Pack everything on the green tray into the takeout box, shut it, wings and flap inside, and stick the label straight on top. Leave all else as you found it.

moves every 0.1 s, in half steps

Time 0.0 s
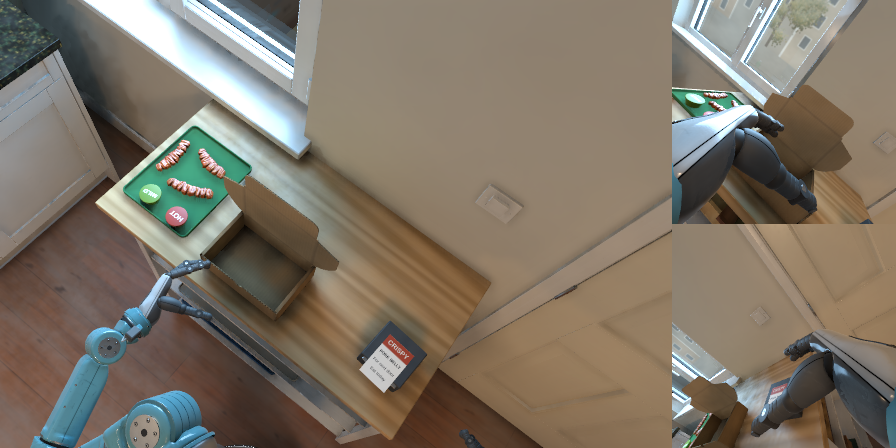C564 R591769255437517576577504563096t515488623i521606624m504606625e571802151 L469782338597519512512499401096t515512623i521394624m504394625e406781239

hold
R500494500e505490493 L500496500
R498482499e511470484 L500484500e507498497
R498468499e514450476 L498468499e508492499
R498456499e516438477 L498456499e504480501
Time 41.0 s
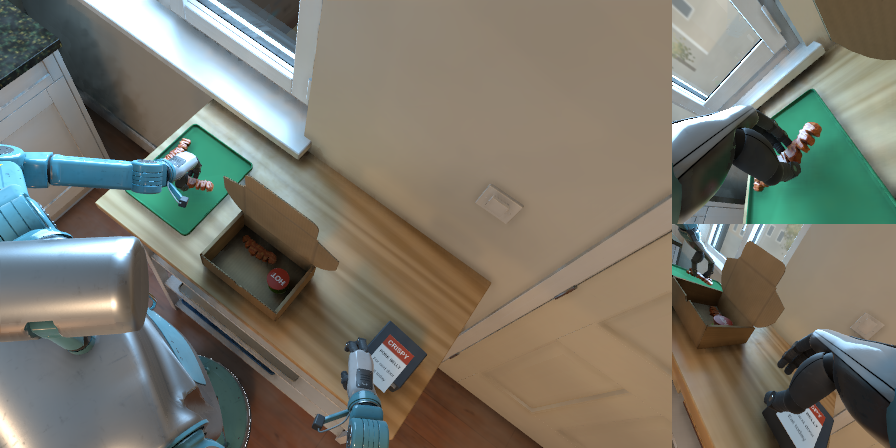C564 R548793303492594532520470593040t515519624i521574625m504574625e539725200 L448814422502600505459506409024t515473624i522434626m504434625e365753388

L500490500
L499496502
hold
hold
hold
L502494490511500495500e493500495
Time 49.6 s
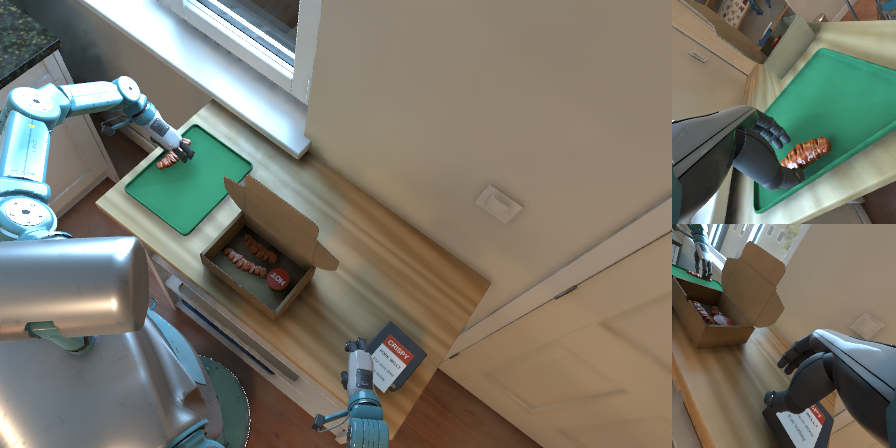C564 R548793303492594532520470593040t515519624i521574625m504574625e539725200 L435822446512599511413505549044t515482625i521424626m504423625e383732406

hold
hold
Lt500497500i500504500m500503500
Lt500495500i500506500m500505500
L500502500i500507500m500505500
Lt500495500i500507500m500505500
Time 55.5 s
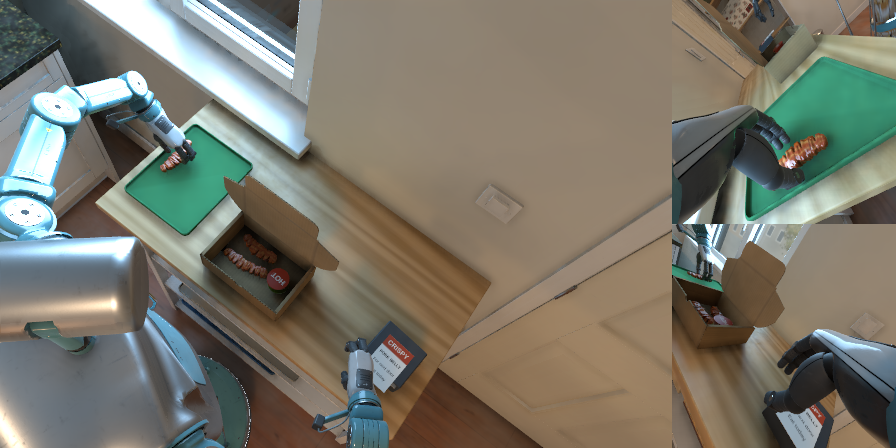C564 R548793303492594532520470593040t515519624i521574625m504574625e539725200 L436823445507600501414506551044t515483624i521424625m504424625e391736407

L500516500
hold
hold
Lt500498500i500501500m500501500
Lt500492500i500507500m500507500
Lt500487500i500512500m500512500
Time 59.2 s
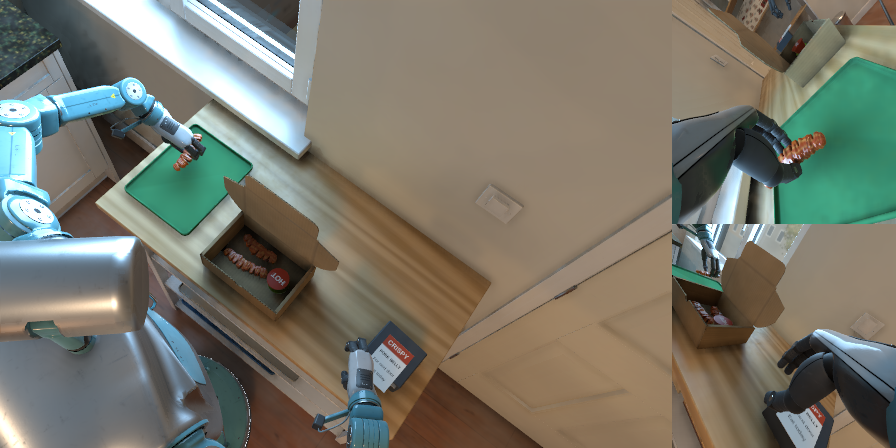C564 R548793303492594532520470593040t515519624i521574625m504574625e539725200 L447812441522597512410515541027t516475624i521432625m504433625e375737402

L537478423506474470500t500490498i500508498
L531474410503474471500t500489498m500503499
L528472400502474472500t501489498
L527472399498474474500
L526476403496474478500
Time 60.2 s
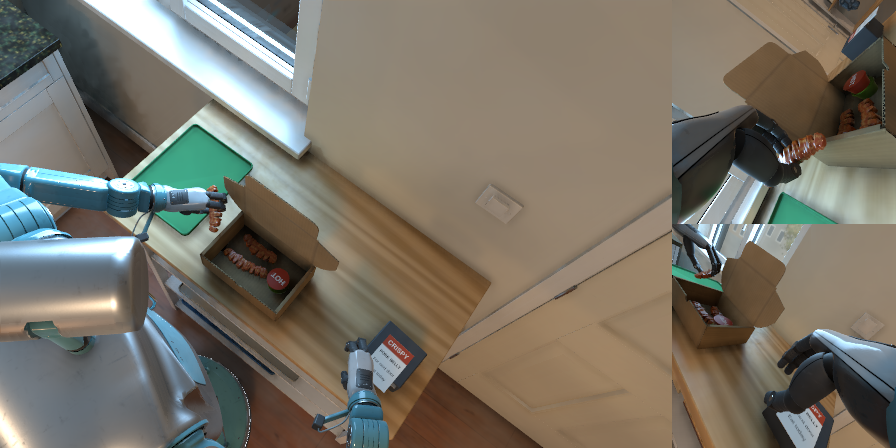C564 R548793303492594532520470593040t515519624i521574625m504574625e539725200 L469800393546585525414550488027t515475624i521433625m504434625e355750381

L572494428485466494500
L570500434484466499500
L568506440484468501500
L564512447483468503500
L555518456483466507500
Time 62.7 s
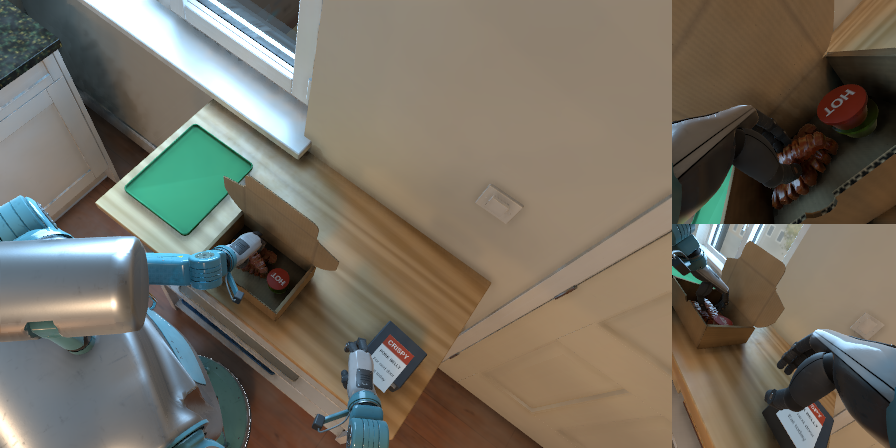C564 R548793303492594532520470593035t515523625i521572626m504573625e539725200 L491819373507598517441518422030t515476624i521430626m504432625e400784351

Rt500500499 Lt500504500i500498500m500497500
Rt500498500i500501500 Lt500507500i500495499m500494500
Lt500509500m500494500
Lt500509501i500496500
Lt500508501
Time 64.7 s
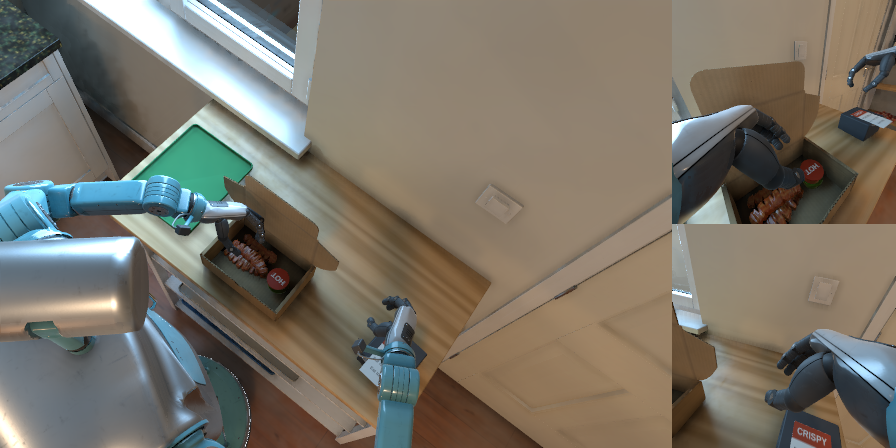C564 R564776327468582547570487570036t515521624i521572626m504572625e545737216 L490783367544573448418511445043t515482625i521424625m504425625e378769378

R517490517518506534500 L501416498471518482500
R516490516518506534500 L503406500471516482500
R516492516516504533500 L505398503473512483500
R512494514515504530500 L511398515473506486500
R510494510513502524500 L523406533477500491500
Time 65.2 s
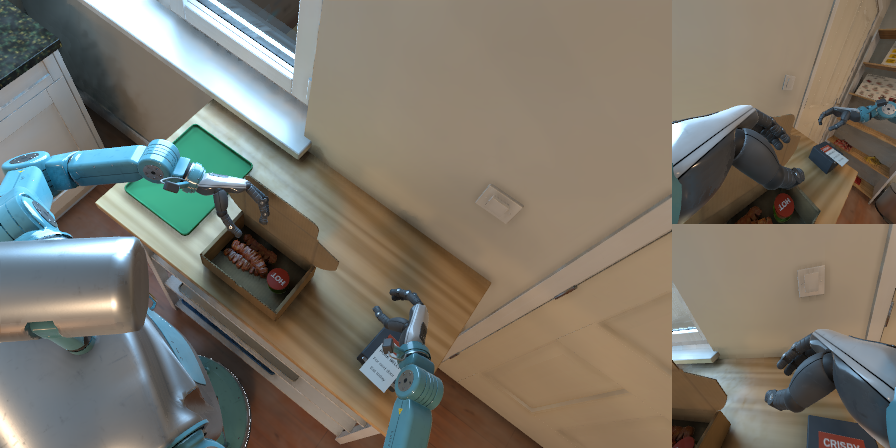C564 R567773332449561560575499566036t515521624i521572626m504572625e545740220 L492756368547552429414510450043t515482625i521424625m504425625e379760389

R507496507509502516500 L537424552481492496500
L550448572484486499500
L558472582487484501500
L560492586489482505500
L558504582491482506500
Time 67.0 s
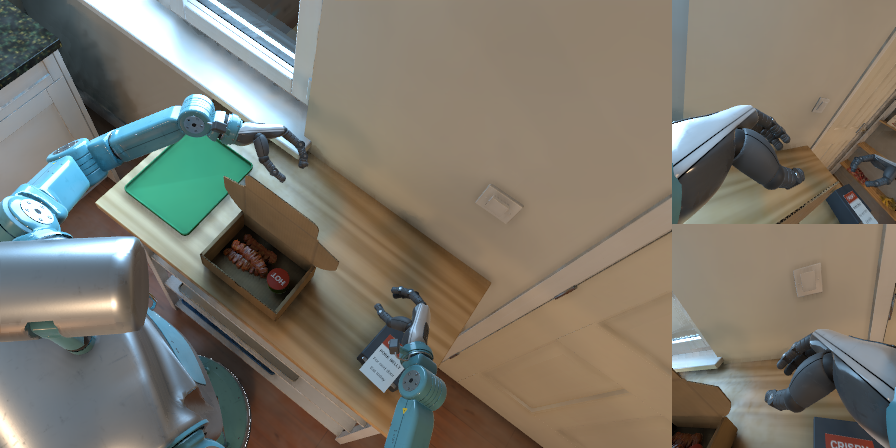C564 R568772332446557562576500566036t515521624i521572626m504572625e545742221 L512747396559542431424499434043t515482625i521424625m504425625e400757396

B495499515
B490499533
B485498548
B483498554
B484498551
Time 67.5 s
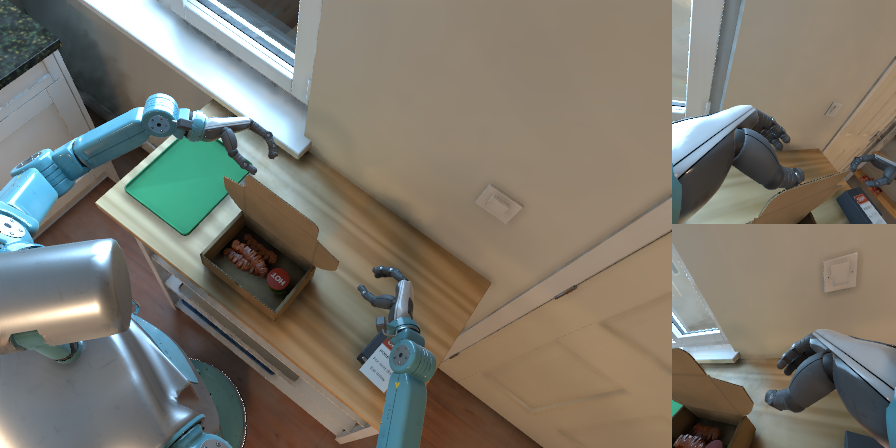C564 R556772345438557554566500575036t515521624i521572626m504572625e548742232 L492747401568542440434499425043t515482625i521424625m504425625e382757386

B487498540
B493499522
hold
hold
hold
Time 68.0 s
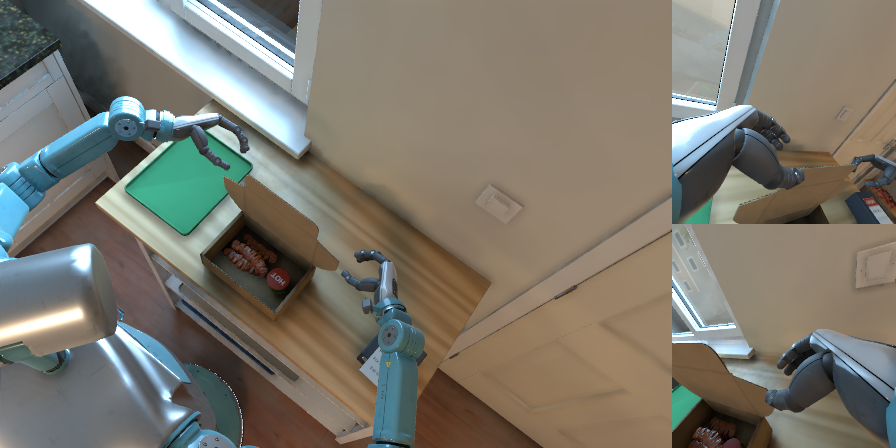C564 R549772352434557549560500580036t515521624i521572626m504572625e550742238 L481747402572542445440499420043t515482625i521424625m504425625e372757379

hold
hold
hold
hold
L500522500t500499500
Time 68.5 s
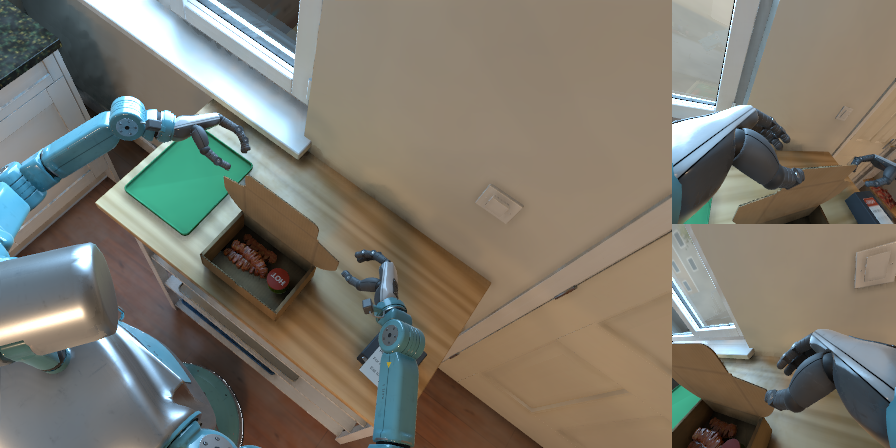C564 R549772352434557549560500580036t515521624i521572626m504572625e550742238 L481747402572542445440499420043t515482625i521424625m504425625e372757379

L498544499t500495499i500503499m500501500
L498548499t500498500i500502500
L500538500500498500500t500496499i500502500
L500524500t500501500i500500501
L500512500
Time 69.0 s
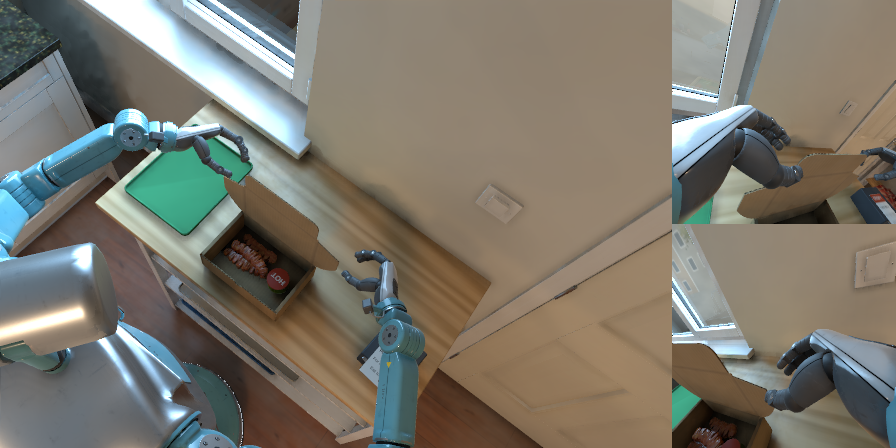C564 R549772352434557549560500580036t515521624i521572626m504572625e550742238 L481757402573542446440499420038t515479624i521426625m504426625e371761375

hold
hold
hold
L510504492t500496500i500507499m500504500
L521508483
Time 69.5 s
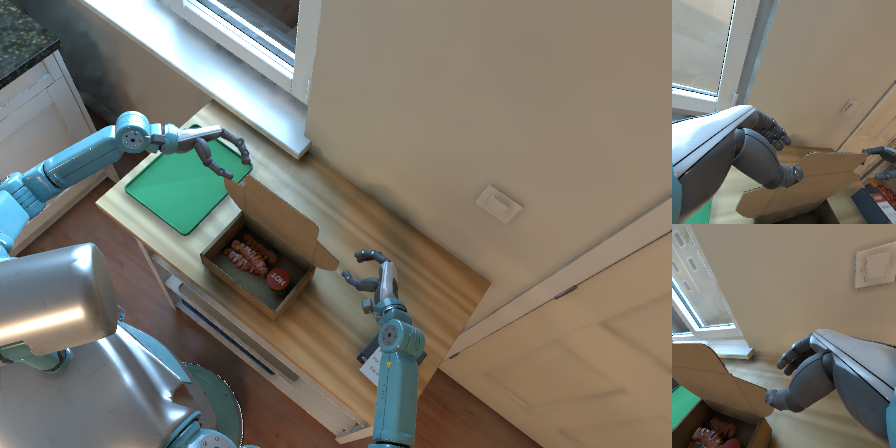C564 R549772352435557549560500580036t515521624i521572626m504572625e550742238 L483758401573542446440499420035t515479624i521429625m504427625e372761375

L528508478i500506500m500504501
L528508478500500503500t500497500i500504500m500504500
L527510479t500497500i500504500m500505500
L523508482500500500500t500497500i500505500m500505500
L512506489t500496500i500505500m500505500
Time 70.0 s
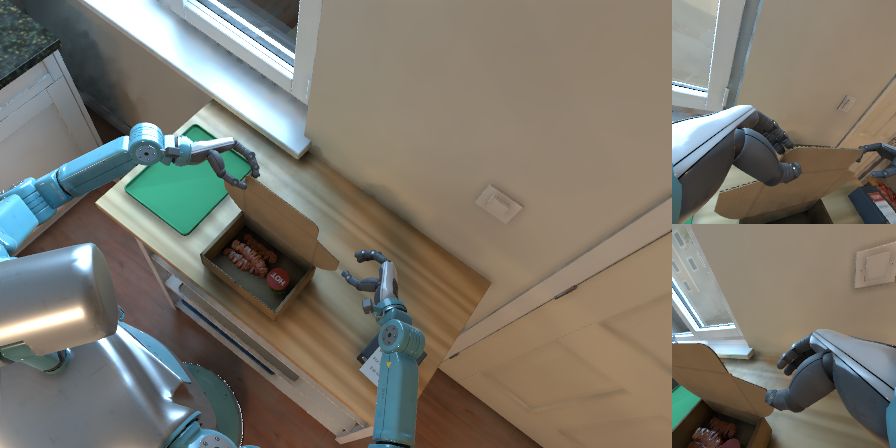C564 R549772352434557549560500580036t515521624i521572626m504572625e550742238 L489760396572543446440499420023t515474624i521437625m504434625e377764374

L505502496i500505500m500505500
Lt500496500i500505500m500505500
Lt500496500i500505500m500505500
Lt500496500i500505500m500505500
Lt500496500i500505500m500505500
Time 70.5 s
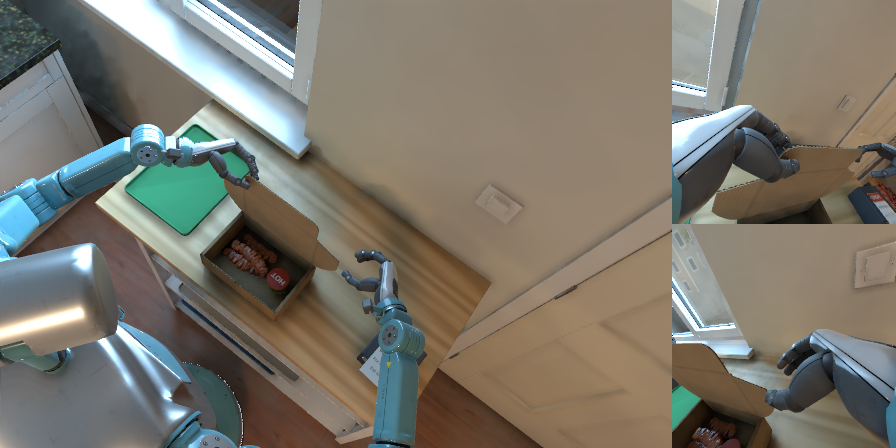C564 R549772352434557549560500580036t515521624i521572626m504572625e550742238 L489761396572543446440499420010t516468624i521444626m504442625e377764374

Lt500496500i500505500m500505500
Lt499496500i500505500m500505500
Lt499496500m500505500
L500500500501500498500t500496500
L498500499509500494500t500499500i500503499m500501500
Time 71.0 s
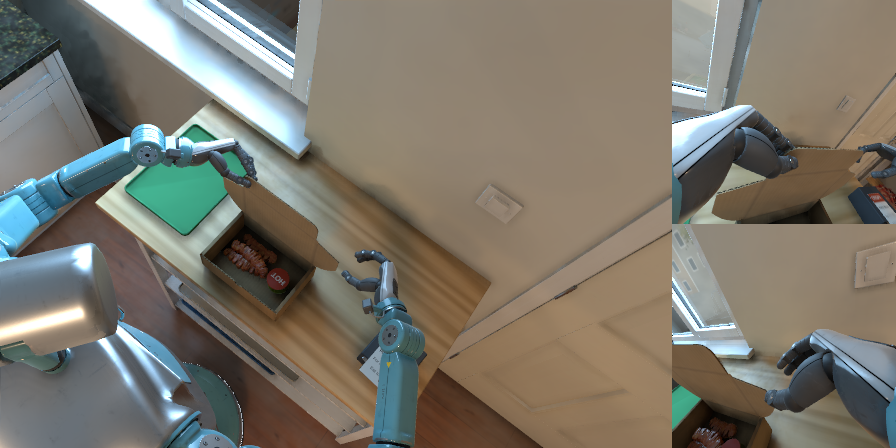C564 R549772352434557549560500580036t515521624i521572626m504572625e550742238 L489761396573542446440500420001t515464625i522449626m504448626e377764374

L498500496515500489500t501490497i499509497m500503498
L496502495523500484500t502481492i498515493m501506496
L495502494529500479500t503475488i497518491m501508495
L494502491530502477500t503476489i497518491m501506496
L494502491529502476500i497519491m500506497
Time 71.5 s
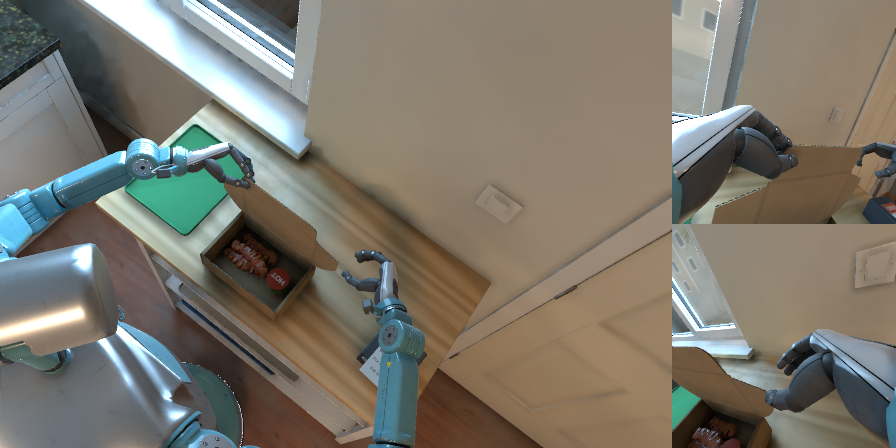C564 R549772352434557549560500580036t515521624i521572626m504572625e550742238 L488761394580541455442529424000t517462623i522449626m505451624e373767369

L494502491529500476500t501476490m500505498
L492502490530500477500i497520491
L491506489530500477500
L492508487530500477500i498522490
L492510487532500479500
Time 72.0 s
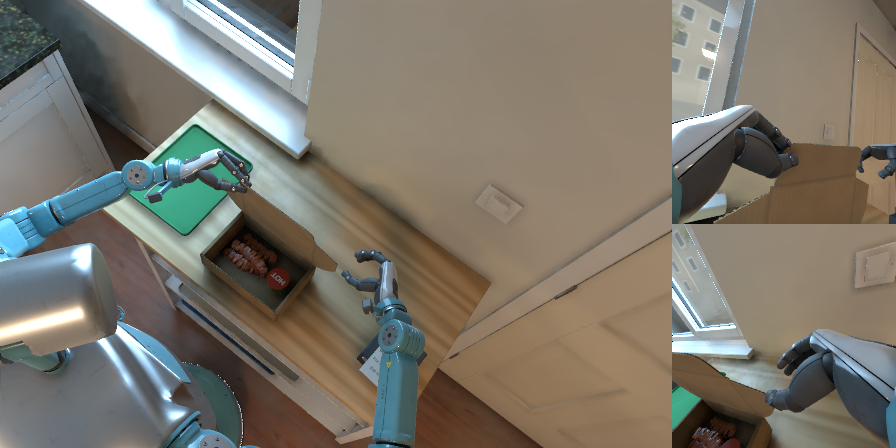C564 R549772351434557549560500580036t515521624i521572626m504572625e550742238 L486761392588534466452560436000t518462624i522448626m505452624e371772362

L492512487532502479500
L492514487530502477500t499476490m500502499
L492518487530500477500
L492522487532500476500
L492526487532500476500t497477490i497522490e539516459
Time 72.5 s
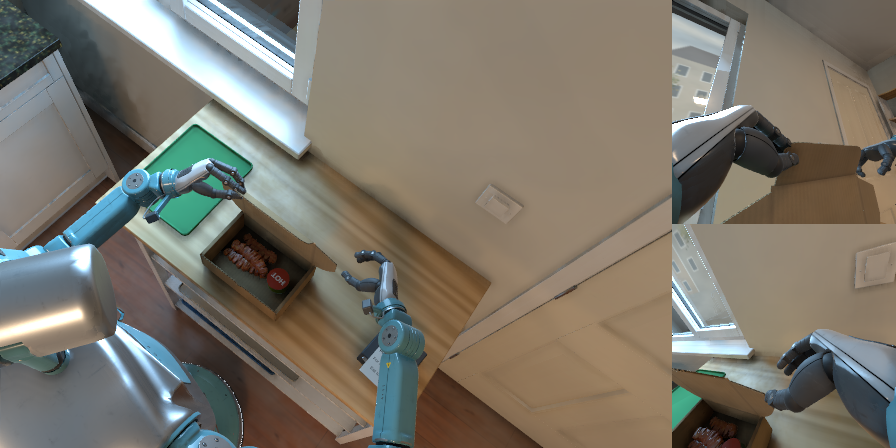C564 R549772351435557549560500580036t515521624i521572626m504572625e550742238 L484763389594523474467584456000t518461624i522447626m505452624e382782344

L494528488532500479500e529508476
L494528491532500479500i497523489e531504483
L496530492530500477500e538504488
L496532492530502477500m500505497
L496540495532502479500
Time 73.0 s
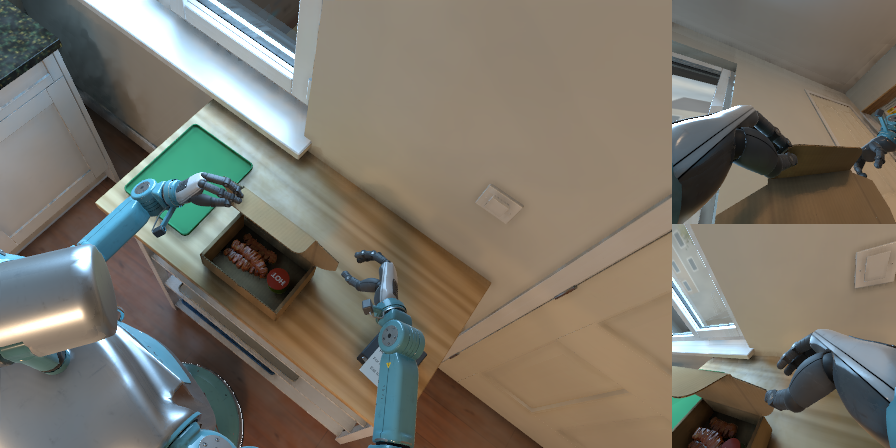C564 R549772351434557549560500580036t515521624i521572626m504572625e550742238 L482769386597509479487597482000t516461623i521449626m505449625e390784339

L498544499529500479500
L503546502523500484500m500508496
L504542505517502490500
L504530505511502495500i498519491m500511495
hold
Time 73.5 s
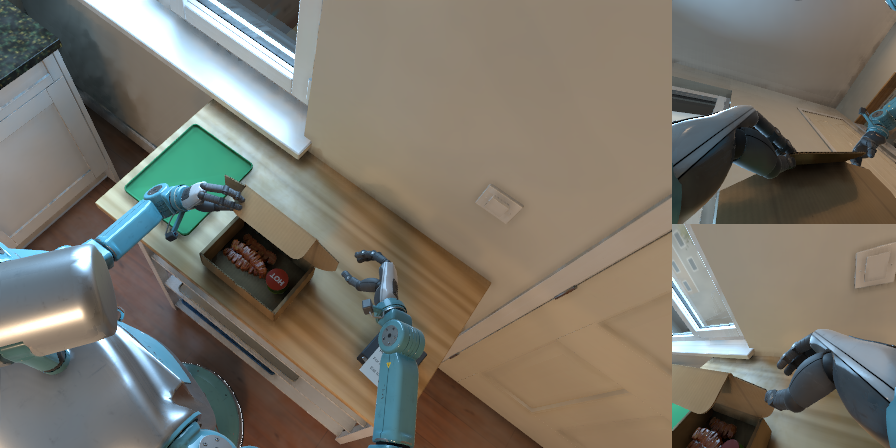C564 R549772351435557549560500580036t515521624i521572626m504572625e550742238 L483776387598500481500600499000t512462624i521452625m503444626e399781344

Li498517492m501514493
hold
R498502503 L499508502497502505500t504483493i499512494m502511495
R489514509 L497500498489502509500t501494498i499504498m501504498
R479526517 L496488495481502516500t499500500i498499500m500499500
R477528518 L496478495475502522500t499501500i497497501
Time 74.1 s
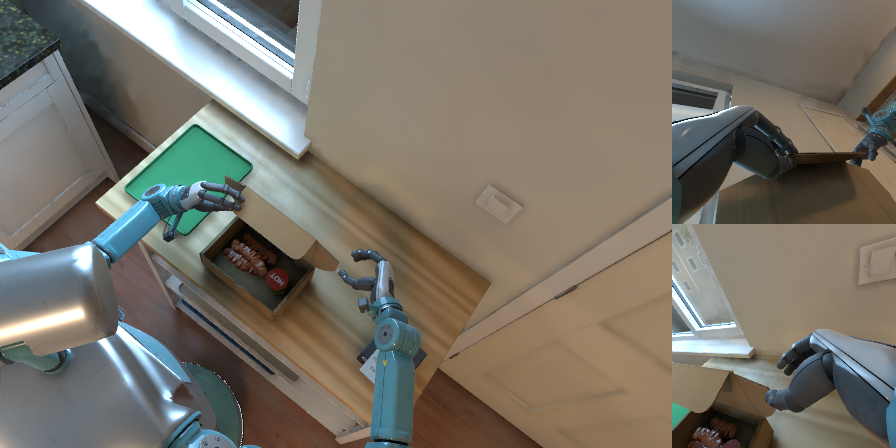C564 R547775353434557549560500580036t515521624i521572626m504572625e549743239 L483775387598504480495600493000t511463624i522451625m504444626e396782342

R481522513 L497472498470502523500i499498500m499498500
R489514509 L498472499467502523500t500502500i500498500m499497500e449506489
R495508504 L502474501468500524500t501505500i500491501m500494500e438498508
L502476504470500523500t503511500i500489498m501491499e440494519
L501478506468500521500t503515500i500480498m501487499e453492518
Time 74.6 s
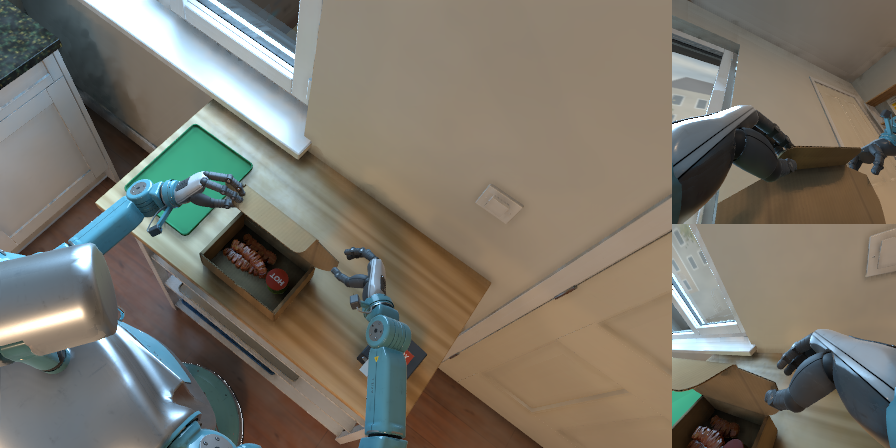C564 R544778355434557549560500580036t515521624i521572626m504572625e549745241 L482769387595519477474590466014t512468624i521441626m503437626e383783341

L497480508468500521500t503511500i499480497e455490522
R500500500 L486480512471500521500i500489500
L467482519475500519500t501501500i500499501
L454484524479500517500
L465492522479500520500i500503501
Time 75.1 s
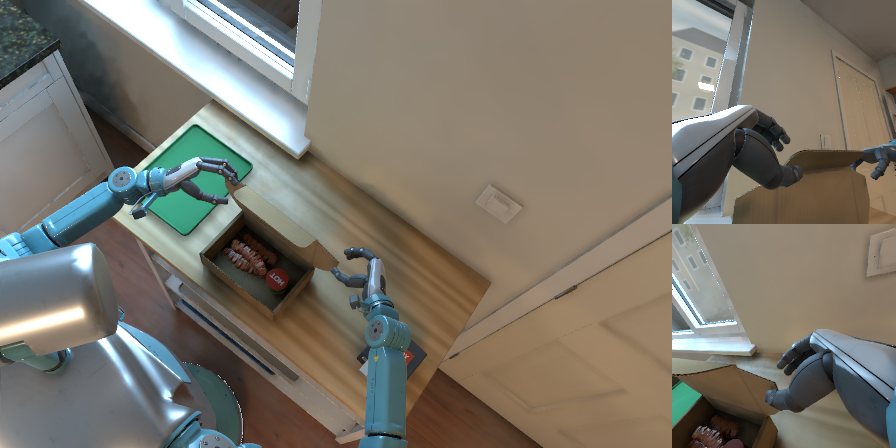C564 R544778355434557549560500580036t515521624i521572626m504572625e549745241 L476765391591530471458573445037t515479624i521426625m504427625e367777350

R500500500 L483496517477498523500
L494500515476498524500
L496502517476498527500
L496504519476496527500e457386600
L495506521477496526500e474374597
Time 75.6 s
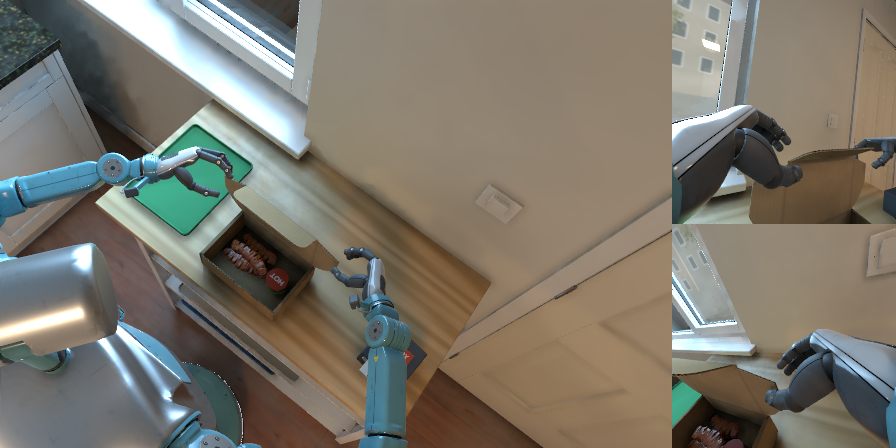C564 R544778355435557549560500580036t515521624i521572626m504572625e549745241 L474765395583543464446548431036t515479624i521428625m504427625e354757371

L494508523478496524500e491380579
L495508521481498523500
L495508521482498522500
L496512524480498522500
L497514529478496524500
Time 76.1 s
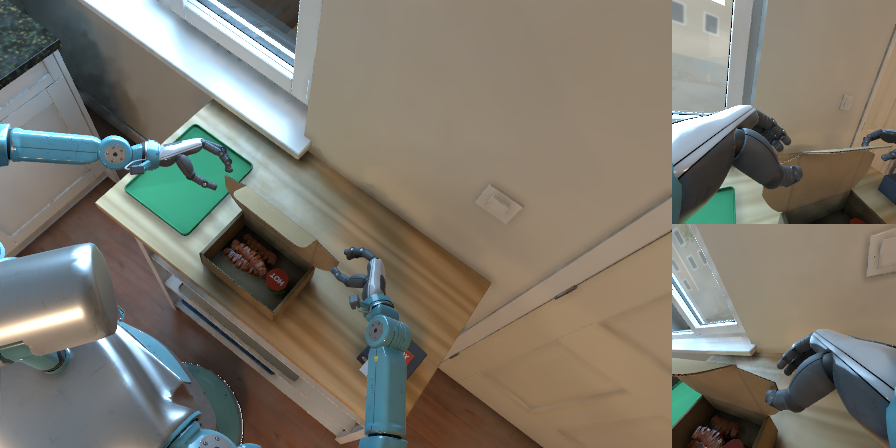C564 R544778355434557549560500580036t515521624i521572626m504572625e549745241 L472767401574552458440523423036t515479624i521428625m504427625e355730387

L495522538479496527500
L493530544480498525500
L496540534485500519500
L499544516492500511500
L499532504
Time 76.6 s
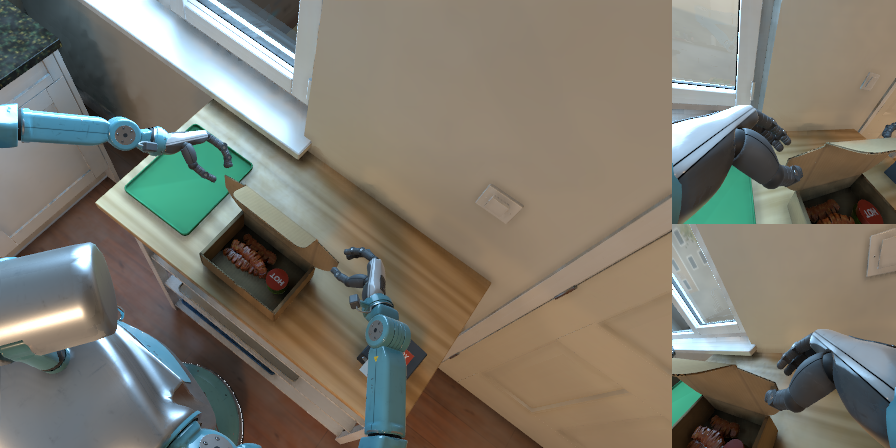C564 R544778355435557549560500580036t515521624i521572626m504572625e549745241 L471776409565557451440500420036t515479624i521428625m504427625e361724391

L500516500
hold
hold
hold
Re506492502
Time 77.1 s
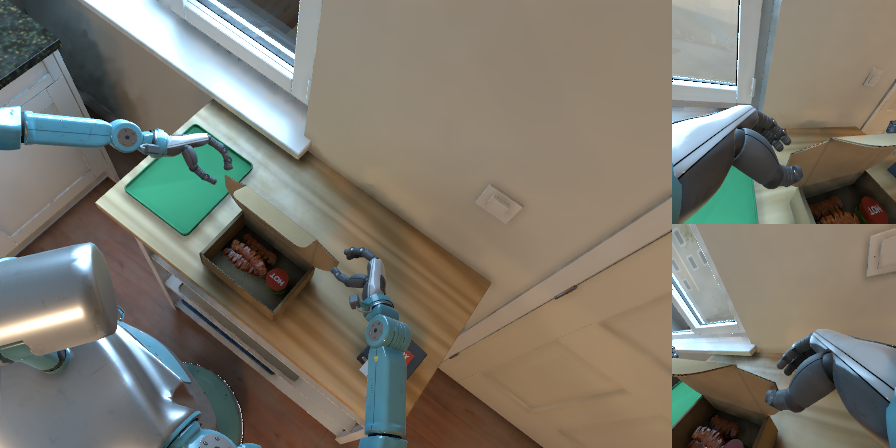C564 R544778355434557549560500580036t515521624i521572626m504572625e549745241 L471778409565558451440500420036t515479624i521428625m504427625e361725391

R500500500500498500500e513476502
Re517464504
Re517462504
Re515464506
Re514466508
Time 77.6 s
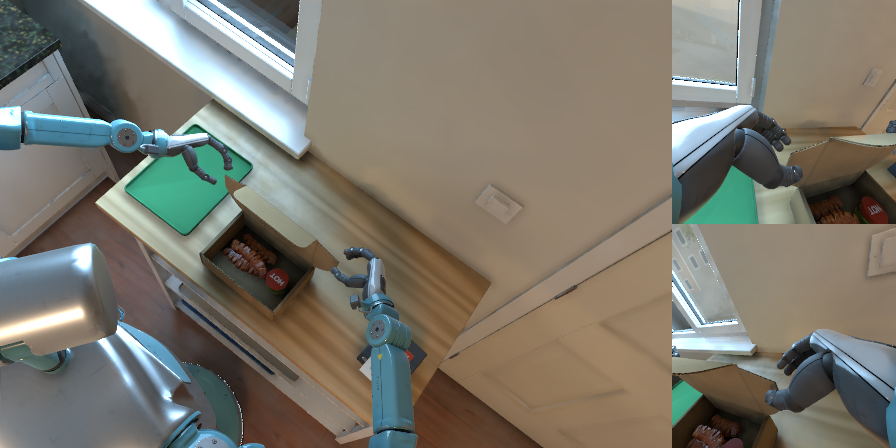C564 R544778355434557549560500580036t515521624i521572626m504572625e553737242 L471778409565558451440500420036t515479624i521428625m504427625e361725391

Re511468508
Re510470507
Re509472509
Rt500501500i500498500m500499500e508476510 Li500501500m501501500
R495506504499502502500t500505500i500494500m500495500 L506506499497500500500t500496500i500505500m501505500
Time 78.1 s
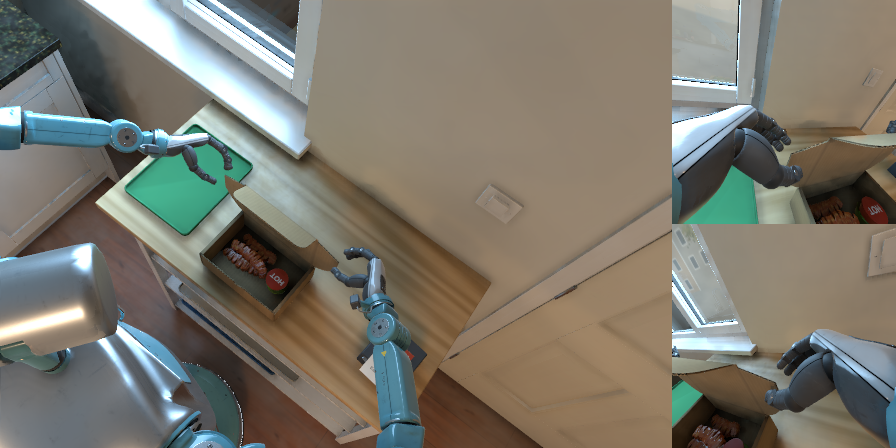C564 R544778355434557549560500580035t515522624i521571626m504572625e555729244 L471778409565558451440499420035t515478624i521428625m504428625e361725391

R487514505t500505500 L515514496497502500500
R481518509497502500500t500505500i500494500m500495500 L519520494497502500500i500505500m500505500
R483520510t500504500i500494500m500495500 L520522492499502502500t500497500i500505500m500505500
R483518510499500502500t500504500i500494500m500495500 L517520490t500497500i500505500m500505500
R483520510t500504500i500494500m500495500 L515518489t500497500i500505500m500505500
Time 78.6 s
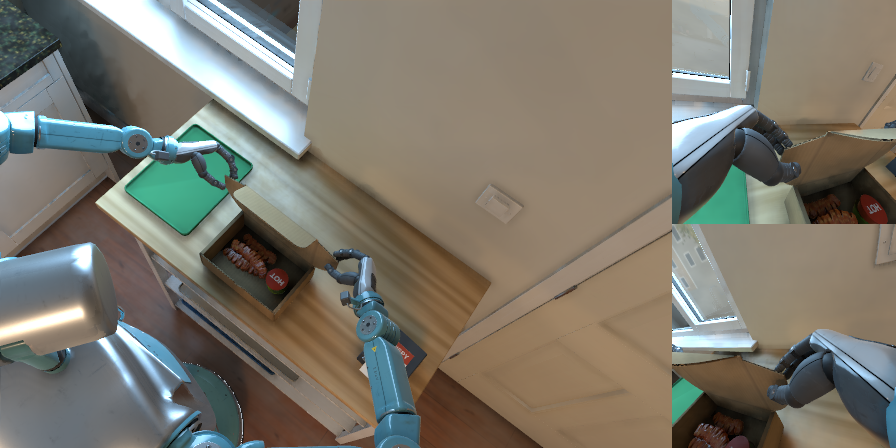C564 R540783358434557549561503579018t515529624i521561626m504563625e555729248 L476783407564557449439498421022t515473624i521437625m504436625e366729392

R490514508t500504500i500494500m500495500 L510514492t500497500i500505500m500505500
R495506504t500504500i500494500m500495500 Lt500497500i500505500m500505500
Rt500505500i500494500m500495500 Lt500496500i500506500m500505500
Rt500505500i500493500m500495500 Lt500496500i500506500m500505500
Rt500505500m500495500 Lt500496500i500506500m500505500
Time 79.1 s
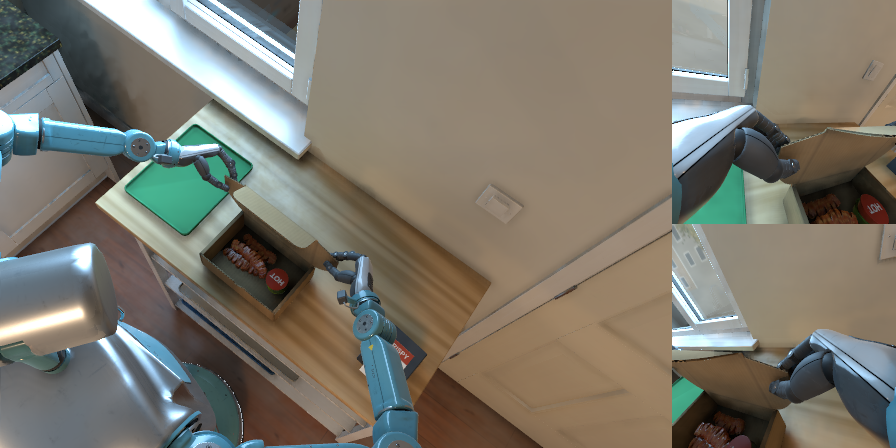C564 R538784359434557549561503579004t515535625i521553626m504556625e555729249 L477784406564558449439498421009t515468624i521445626m504444625e367729392

Rt500505500m500495500 Lt500496500i500506500m500505500
Rt500502500i500497499m500498500 Lt500496501m500505500
Rt500506498i499494498m500499499 Lt500496500i500502499
Rt501512495i499490496m500498498 Lt500495500
Rt501516494i499488495m500497498 Lt500497499i500504499m500501499
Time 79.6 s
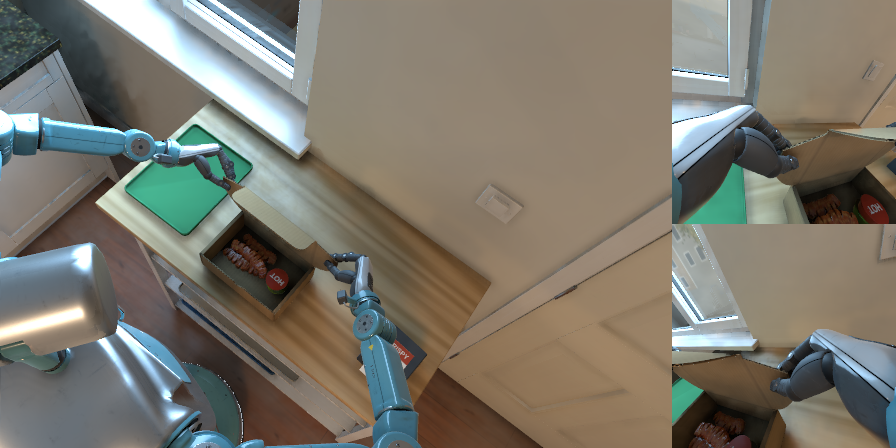C564 R538784359434557549561503580000t515537624i521550626m504552625e555729249 L477784406564557449439498421000t515465625i521450625m504449626e367729392

R496500502500506500500m500497498 L501500498500494500500t501491497i499506498m500503498
R493500500500512500500t501516494i498488495m500496498 L501500496500488500500t501485494i499510496m500505497
R492498494500516500500 L499498492500482500500t502483494i499511496
R491498491501524498500 L496498488501476498500e529428518
R489500488502534497500 L493498485502468497500e532440513
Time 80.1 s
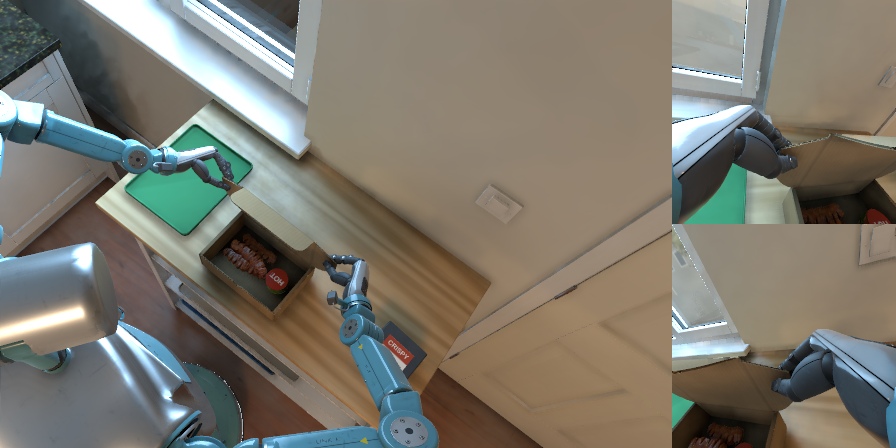C564 R537784358443557559572501569000t514538624i520550625m504553625e557715256 L476784405572557460452499412000t514463624i522452625m504449625e371718395

R484502481503538495500 L489502478504462498500e529464508
R476504478506538495500 L486504471508462496500e515496503
R470508477509536494500t504515495 L486506464509464494500e500534497
R464508475510536492500 L487506459509464491500e497556493
R458508480511536495500 L491506457509464491500e509566491
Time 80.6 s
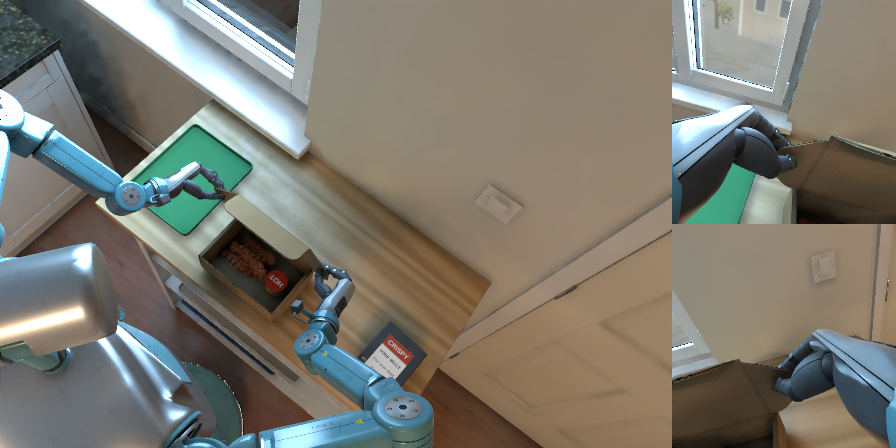C564 R533785352470554579591493540000t514539624i520551626m504554625e556713263 L472785399584554491485507401000t514463624i522452625m504448625e373719395

R454508485509536497500 L498508454507464490500e527568492
R454508492510536500500 L507508456504464491500e541572490
R455510498509536501500e469552569 L513506458503464492500e549574486
R459510503506536502500e463550574 L516508460500464493500e560574481
R458508507506536502500 L519508462500464493500e561580472
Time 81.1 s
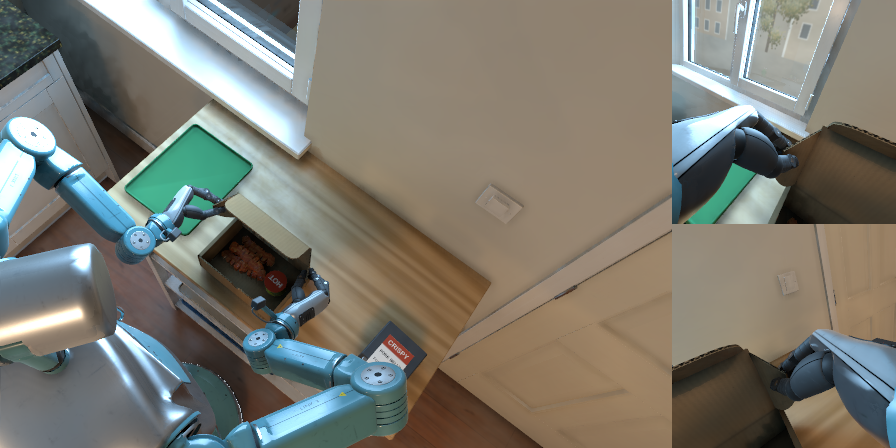C564 R524786350499548588599490506000t516539624i520552626m504551624e550725277 L472786390585548522520510402000t516464624i522450626m504451624e382737392

R457508516505536503500 L529506462499464494500e565584463
R454506527504536505500t500514495m500499500 L538504463496464495500i497512495m500501500e572582453
R457504533501530506500 L545502468495470497500e568568452
R462504537498520506500e452524552 L546502476494480498500e555552456
R474504531498510506500e469506537 L536504484494492501500e535532471
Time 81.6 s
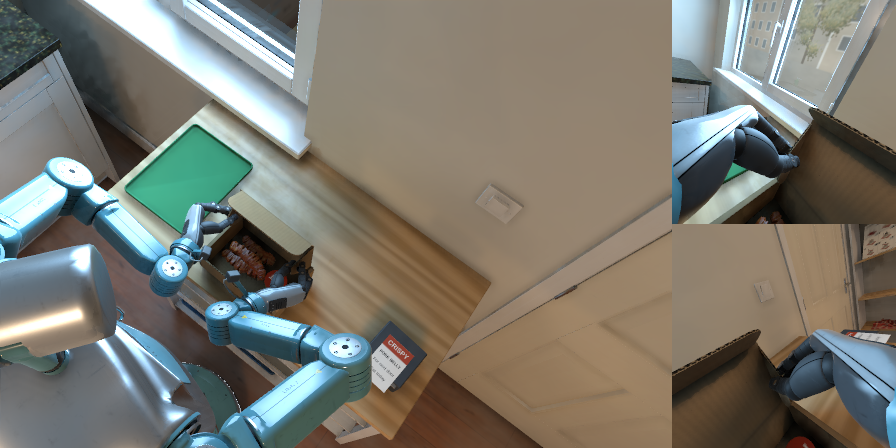C564 R518785355524546585597492477003t519538624i519559628m504554626e538737291 L479785385576546545548507413002t518464625i518446626m504449625e397755382

R481506521t499515495m501495498 L524506487496500499500i501516494m501505497
R485506514
hold
Rt498513495i501481494 L515504489496510499500t498485495i500515495m500505498
R496506502500484503500t499505498i501492498m500498499 L503506495497518500500t499494498i500507498m500503499e475498504
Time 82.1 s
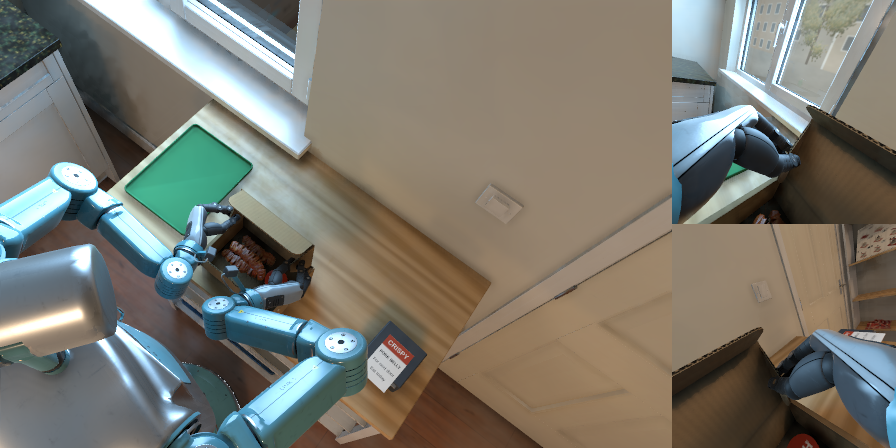C564 R517785355526547585596492475004t520538624i521559628m504555626e537737293 L479785385575547546549507413003t519464625i520444627m504448626e399756380

R507506490499474502500t500499500i499500500m499500500 L488506504499526502500t500501500i499501500m500501500e442496510
R517504483497466500500t499499500i499501500m500502500 L478506514499532502500t499502500i499500500m500500499e416490515
R527502482497464500500t499499500i499503500m500503500 L474504523499534504500t499502500i499499500m500498500e407478518
R533498484494464501500t499498500i499503500m500504500 L476500527498536506500t499503500i499498500m500496500e410462520
R534492487492466501500t499495500i499506500m500505500 L479490527498536506500t500505500i499495500m500494500e421448523
